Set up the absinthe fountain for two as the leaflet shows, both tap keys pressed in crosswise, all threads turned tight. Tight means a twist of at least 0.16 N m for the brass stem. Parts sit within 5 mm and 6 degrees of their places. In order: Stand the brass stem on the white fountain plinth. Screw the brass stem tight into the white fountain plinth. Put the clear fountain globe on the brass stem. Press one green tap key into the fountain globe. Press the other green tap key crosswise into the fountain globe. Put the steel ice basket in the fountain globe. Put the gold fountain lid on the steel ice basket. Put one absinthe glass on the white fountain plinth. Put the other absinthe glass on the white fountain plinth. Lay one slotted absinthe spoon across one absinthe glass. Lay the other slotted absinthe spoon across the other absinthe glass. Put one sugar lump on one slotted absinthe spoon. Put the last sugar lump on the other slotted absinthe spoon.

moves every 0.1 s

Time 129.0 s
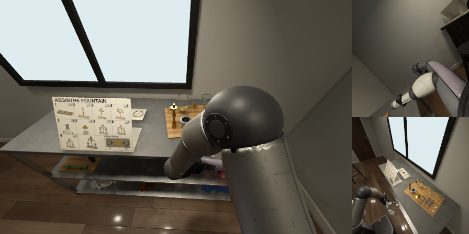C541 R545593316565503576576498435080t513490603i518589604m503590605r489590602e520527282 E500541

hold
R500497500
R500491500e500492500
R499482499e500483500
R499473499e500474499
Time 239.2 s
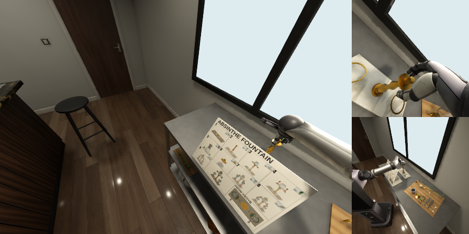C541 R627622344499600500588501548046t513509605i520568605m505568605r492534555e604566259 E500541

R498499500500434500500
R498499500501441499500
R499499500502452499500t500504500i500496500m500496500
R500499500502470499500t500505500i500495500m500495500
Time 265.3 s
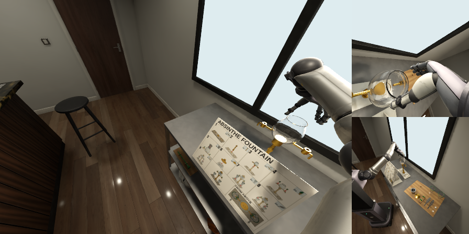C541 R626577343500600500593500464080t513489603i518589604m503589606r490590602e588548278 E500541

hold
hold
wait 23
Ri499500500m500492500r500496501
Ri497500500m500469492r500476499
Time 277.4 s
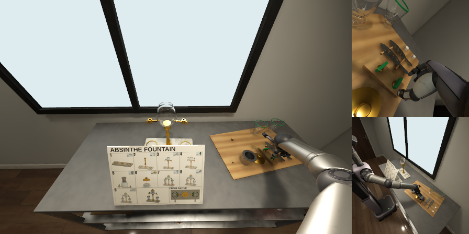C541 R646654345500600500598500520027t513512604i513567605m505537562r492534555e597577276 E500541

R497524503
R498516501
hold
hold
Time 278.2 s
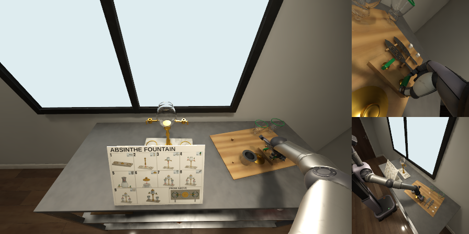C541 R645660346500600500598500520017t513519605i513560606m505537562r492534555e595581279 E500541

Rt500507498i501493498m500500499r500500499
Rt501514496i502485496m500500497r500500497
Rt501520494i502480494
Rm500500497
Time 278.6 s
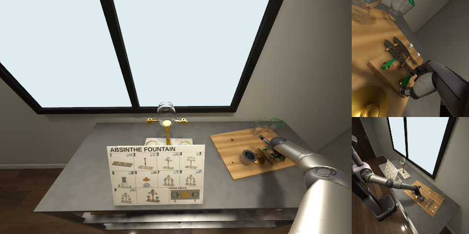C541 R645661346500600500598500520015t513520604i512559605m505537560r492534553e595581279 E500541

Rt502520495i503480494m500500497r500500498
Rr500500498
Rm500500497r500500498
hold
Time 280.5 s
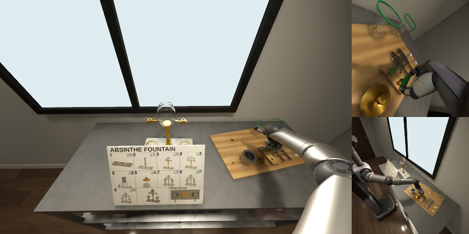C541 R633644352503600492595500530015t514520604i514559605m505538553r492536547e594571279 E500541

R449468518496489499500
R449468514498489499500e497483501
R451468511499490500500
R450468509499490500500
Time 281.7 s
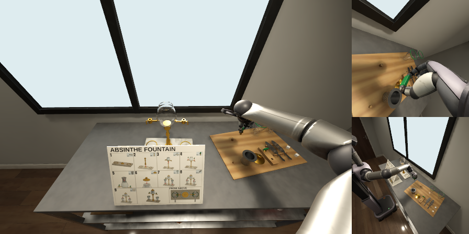C541 R586614360508599491580500560015t514520604i514559605m505538553r492536547e588553280 E500541

R434460496500489500500
R430458495500489500500
R428457493500488500500e479479507
R427457492500488500500
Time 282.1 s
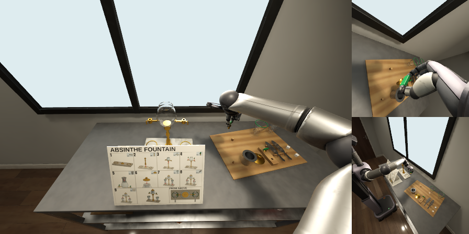C541 R568603359509599492574499568015t514520604i514559605m505538553r492536547e582546281 E500541

R426458492500488500500
R427460492500488501500
R429463491500489501500
R435467492500490501500
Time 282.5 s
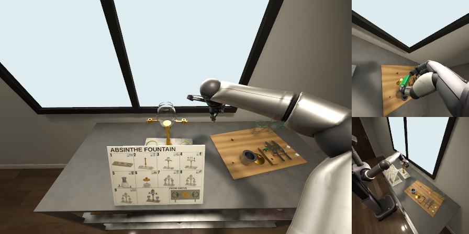C541 R545590357509599493564499577015t514520604i514559605m505538553r492536547e573539284 E500541

R442472492500491502500
R445474493501491502500
R444475494502490503500
R443476494502490503500
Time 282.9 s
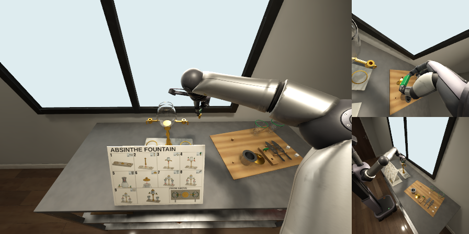C541 R524580355508600495554500584015t514520604i514559605m505538553r492536547e564535286 E500541

R442477494502490504500
R443480495502490504500
R444482496502490504500
R444485499502489504500
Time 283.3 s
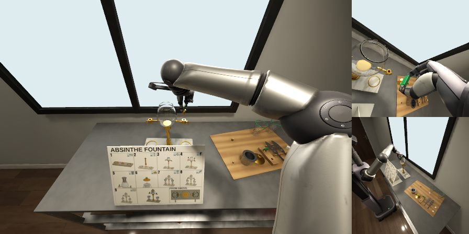C541 R506574353505600498545500589015t514520604i514559605m505538553r492536547e555532287 E500541

R442488501502488504500
R440493504502487505500
R438500508502486504500
R438512515501484504500
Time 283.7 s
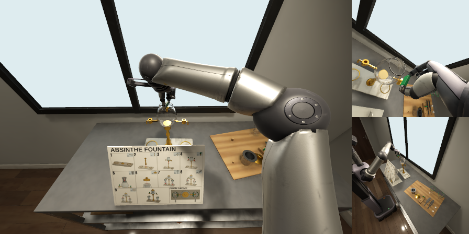C541 R487571355500600500532500595015t514520604i514559605m505538553r492536547e543533290 E500541

R441523523501483503500
R450534529501483502500
R462541533501485501500
R475542532501488499500
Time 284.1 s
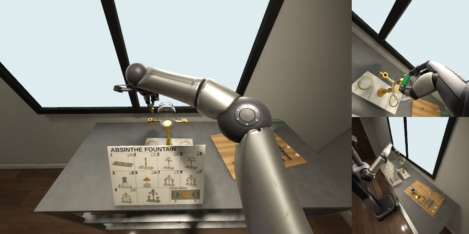C541 R472578361498600500517501599015t514520604i514559605m505538553r492536547e531541296 E500541

R485540530501490499500
R491535525501492498500
R494530521501494499500
R496520514500496499500
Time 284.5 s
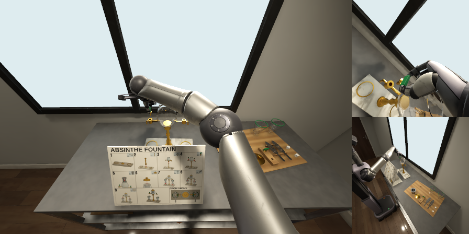C541 R466592372500600500505500600015t514520604i514559605m505538553r492536547e524550299 E500541

hold
hold
hold
R500499499501500500500
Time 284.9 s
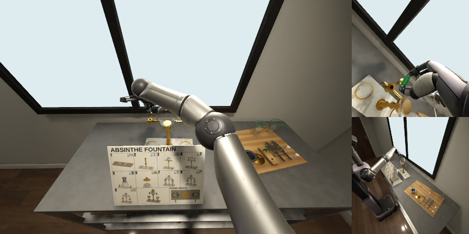C541 R466595374500600500503500600015t514520604i514559605m505538553r492536547e522553300 E500541

hold
hold
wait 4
R501500498
hold
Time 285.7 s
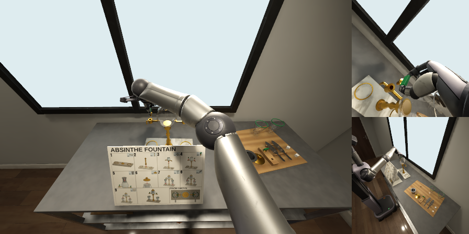C541 R466595374500600500503500600015t514520604i514559605m505538553r492536547e523553300 E500541

hold
R500499499
hold
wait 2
R499499498
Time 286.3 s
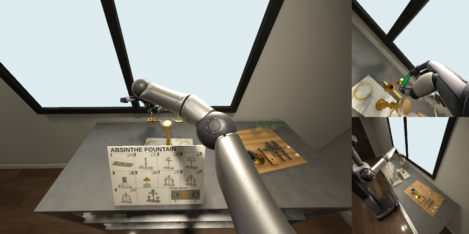C541 R466595374500600500503500600015t514520604i514559605m505538553r492536547e523553300 E500541

R498500496500499499500
R497501494
R497502493
R497502492500500499500
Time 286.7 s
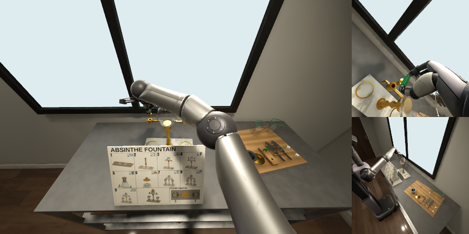C541 R465596372501600500502500600015t514520604i514559605m505538553r492536547e523552300 E500541

R497503492500500498500
R497504493
R497505495
R498506497t503519495
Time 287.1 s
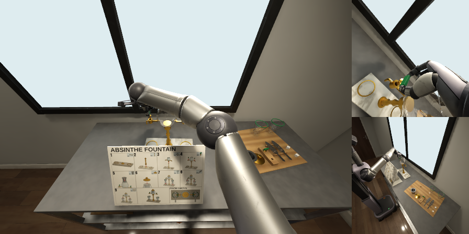C541 R465597371503600500502500600015t514520604i514559605m505538553r492536547e523552300 E500541

R499506499
R499507499500500499500
R498507499500500497500
R497507499500500496500
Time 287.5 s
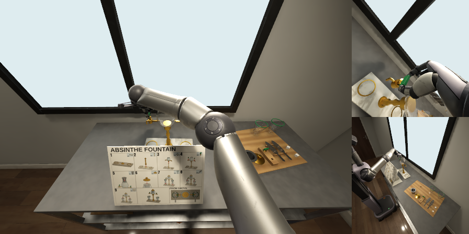C541 R464599371504600500502500600015t515520605i514559605m505538553r492536547e522553300 E500541

R497507499
R497507499500500498500
R498506499
hold
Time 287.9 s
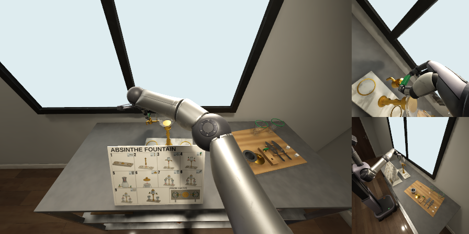C541 R464601371507600500502500600015t515520604i514559605m505538553r492536547e520554300 E500541

hold
R500499500
hold
hold
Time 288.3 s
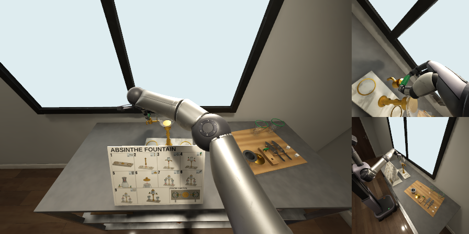C541 R464601371507600500502500600015t515520605i514559605m505538553r492536547e520554300 E500541

Rt500520494
hold
hold
Rt501523493i502477492
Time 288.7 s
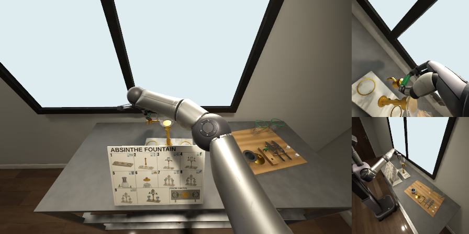C541 R464601371507600500502500600015t514520604i514559605m505538553r492536547e520554300 E500541

R500502499t502524492i502475491
R500505499i503475491
R500507499t502525491
R499508500
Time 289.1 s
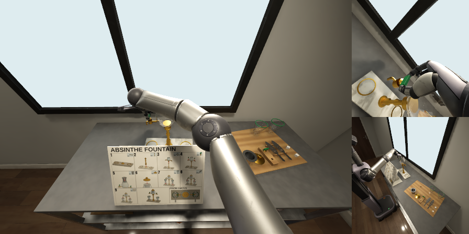C541 R464602371506600500502500600015t514521604i514559605m505538553r492536547e521555300 E500541

R499508500
R499509499
R499509500
R499508500499499499500
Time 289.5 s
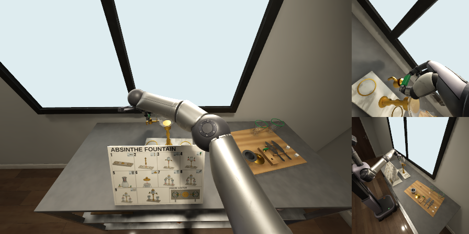C541 R463603371506600501502499600015t513521604i515559605m505538553r492536547e520555301 E500541

hold
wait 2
R500507500t504524492
hold
R501508500
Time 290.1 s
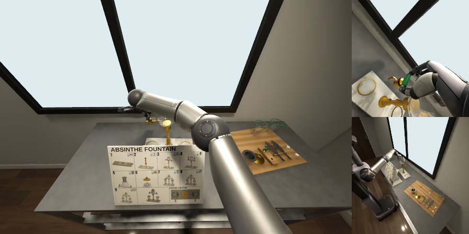C541 R463603371507600500501499600015t513521604i515559605m505538553r492536547e520555301 E500541

R500509500
hold
R499506499
hold
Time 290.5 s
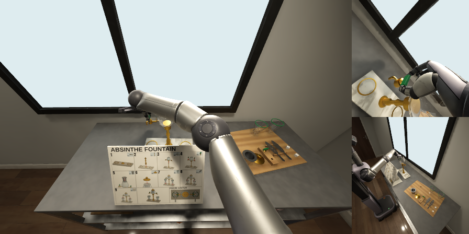C541 R464604371507600500501499600015t514521604i515559605m505538553r492536547e520556301 E500541

hold
R499501500499500501500
R500496500499500502500
R502493500500500505500
R504491499500500506500t503519495i501481494
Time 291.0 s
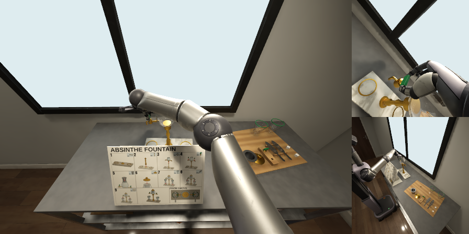C541 R464603371504600500502500600015t514521604i515559605m505538553r492536547e522555300 E500541

R503491498500500506500t501507499i500493499
R502493498t500499500i500501500
Rt500498500i500502500
Rt500497500i500503500
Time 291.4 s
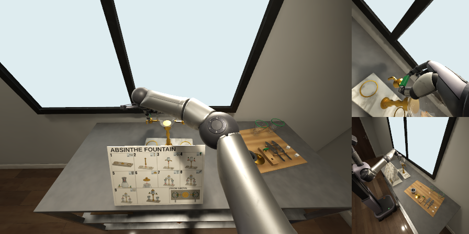C541 R464602371499600500501500600019t514518605i515561606m505538553r492536547e525554301 E500541

Rt500496500i500504500
Rt500493500i500506500m500499504r500499504
Rt499495500i498504500m500499506r500498505
Rm500499506r500498506
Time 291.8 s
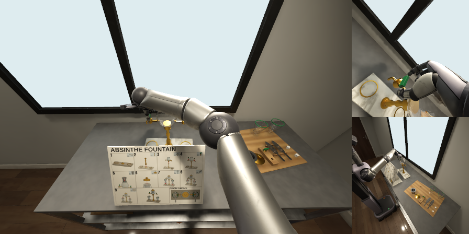C541 R465602371499600500502500600027t513512605i514567606m505537557r492534550e525553301 E500541

Rm500500505r500499505
Rm500500504r500500504
hold
R500498499
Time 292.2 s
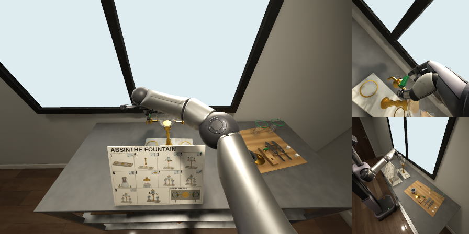C541 R465602371499600500502500600027t513512605i513567606m505537562r492534555e525554301 E500541

R500491499
R500483499
R499476499
R499475498
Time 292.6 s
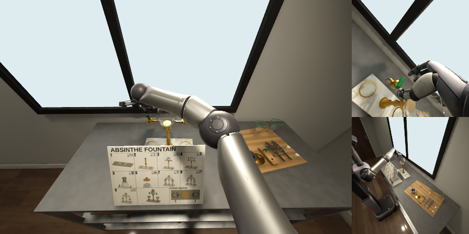C541 R465597371500600500502500600027t513512605i513567606m505537562r492534555e525552300 E500541

R499481498
hold
R500495499
hold
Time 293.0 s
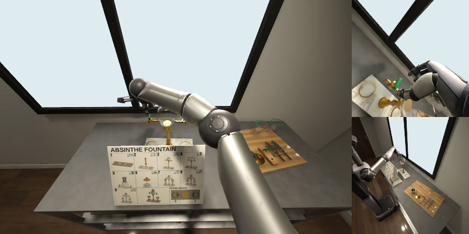C541 R465593371500600500502500600027t513512605i513567606m505537562r492534555e524551299 E500541

hold
hold
R500489495501505501500
R501479491501510502500
R505466485502515504500
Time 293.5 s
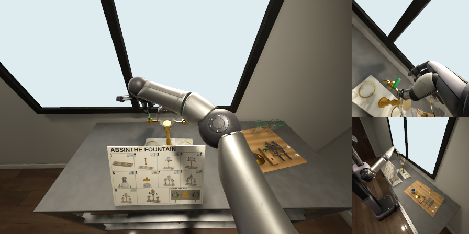C541 R465591370499600500506500600027t513512605i513567606m505537562r492534555e524549299 E500541

R511458481502520506500
R525454478502524508500
R540456478502526510500
R557466480501525511500
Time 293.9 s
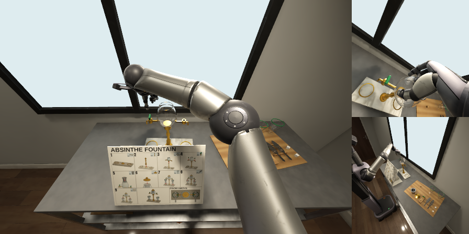C541 R471577364491600504529499596027t513512605i513567606m505537562r492534555e530540295 E500541

R568478484501522511500
R577491488500519510500
R580502491500516509500
R581510494500513508500
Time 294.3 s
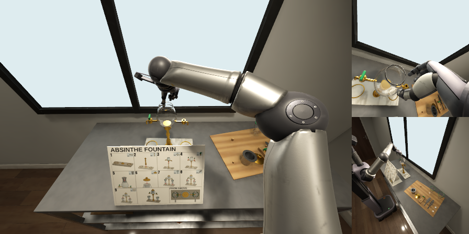C541 R493572360481598508550503587027t513512605i513567606m505537562r492534555e551535291 E500541

R579516495500511507500
R574518496500508506500
R567520497500507505500
R558519498500506504500
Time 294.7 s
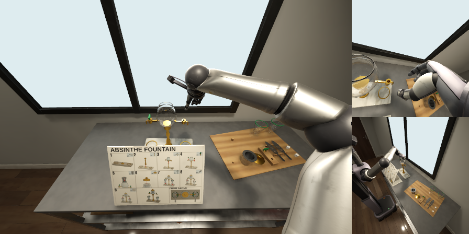C541 R515577360475596511558506581027t513512605i513567606m505537562r492534555e571538285 E500541

R552518499500505503500
R549518499500504503500
R549519499500504503500
R549521499500505503500
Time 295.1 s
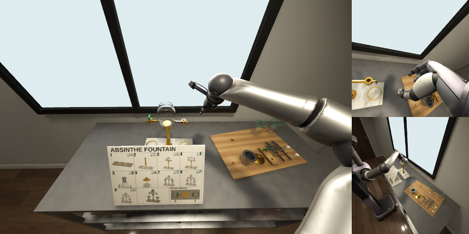C541 R534584360471595512562509578027t513512605i513567606m505537562r492534555e583544279 E500541

R549521500500505502500
R548522500500505502500
R548522500500504502500
R550523499500504502500
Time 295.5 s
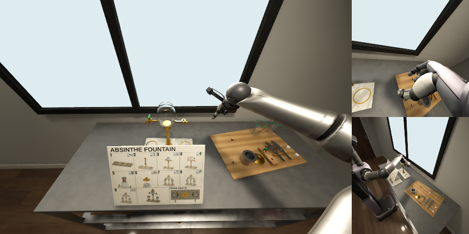C541 R548590360469594514566511575027t513512605i513567606m505537562r492534555e592550274 E500541

R553525499500505501500
R559529499500506501500
R564533500501507501500
R568537500501508501500
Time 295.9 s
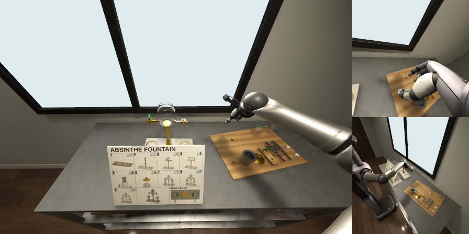C541 R568600360468593516570512570027t513512605i513567606m505537562r492534555e598557268 E500541

R570539499501509500500
R570539498500510500500
R568540497500510499500
R566539497500511498500
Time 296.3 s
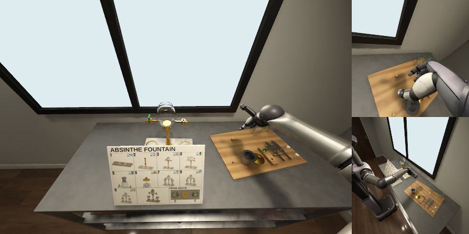C541 R590612361469593520577512563027t513512605i513567606m505537562r492534555e603564263 E500541

R563539497500511498500
R557536497500511498500
R552533497500511497500
R549533496500511496500
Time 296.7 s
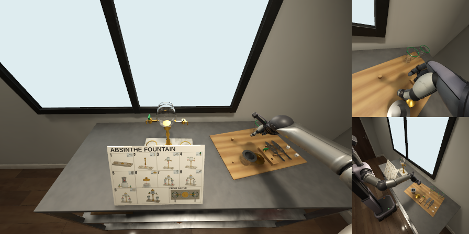C541 R610625360473594523584511554027t513512605i513567606m505537562r492534555e603568262 E500541

R548533496500512496500
R548534495499513495500
R548535494499515495500
R547535494499516494500
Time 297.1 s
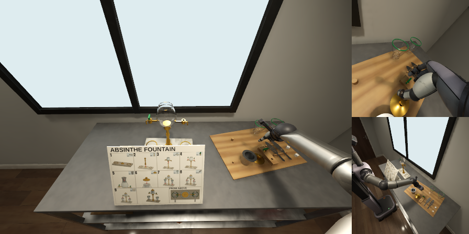C541 R624634359480595525590508543027t513512605i513567606m505537562r492534555e602570266 E500541

R545535493498517493500
R539531494498515493500
R531526494498513494500
R520516496499509496500
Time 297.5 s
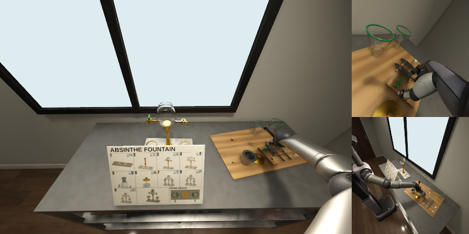C541 R640647357491596525597502525027t513512605i513567606m505537562r492534555e598574273 E500541

R510508497
hold
hold
hold
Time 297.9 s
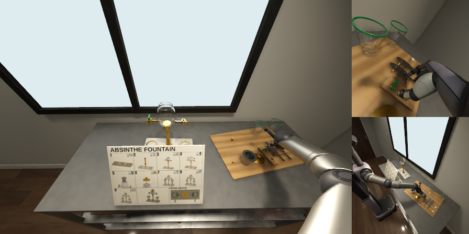C541 R643649357494597525598500521027t513512605i513567606m505537562r492534555e597576275 E500541

hold
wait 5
R498507502500501500500
R497515504
R497522506
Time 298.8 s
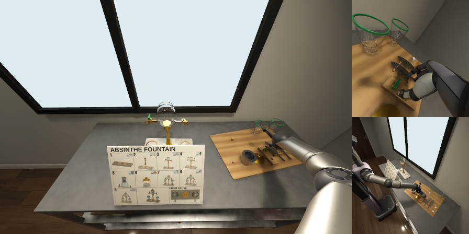C541 R642651357494597525598501520027t513512605i513567606m505537562r492534555e596577277 E500541

R498525506500501499500
R498525506
R497522505
R498515504
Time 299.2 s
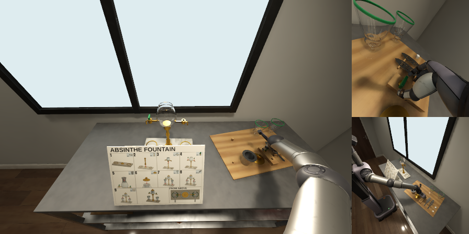C541 R642660360495597525598500519027t513512605i513567606m505537562r492534555e592583282 E500541

hold
hold
Rt500504500i500496500
Rt500512500i500488500
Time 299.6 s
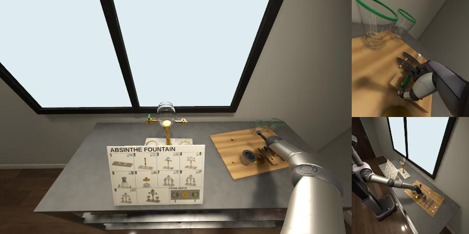C541 R642661360495597525598500519026t513512605i513566606m505537562r492534555e591585283 E500541

R499498499t500512500i500487500
Rt500503500i500497500
Rt500506499i501493498m500500499
Rt501514496i502485495m500500497r500500498
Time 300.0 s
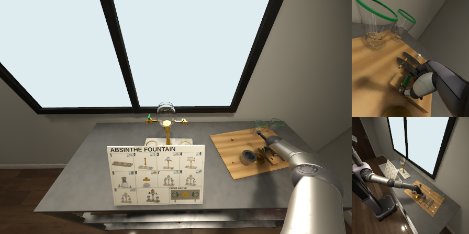C541 R642661360495597525598500519017t513518605i513559606m505537562r492534555e591585283 E500541

Rt502520494i503479493
Ri503481494m500500497r500500497
Rt502521494i503480494m500500497
Rr500500498
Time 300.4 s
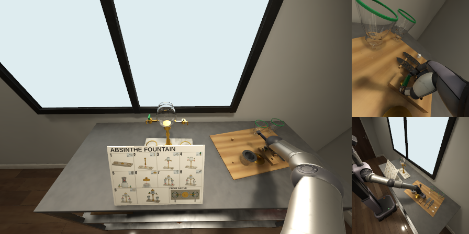C541 R642661360495597525598500519015t513519604i514558606m505537558r492534552e591585283 E500541

R499499499m500500497r500500498
hold
Rm500500498r500500498
Rm500500498r500500498
hold
Rm500501498r500501498
hold
R499497499
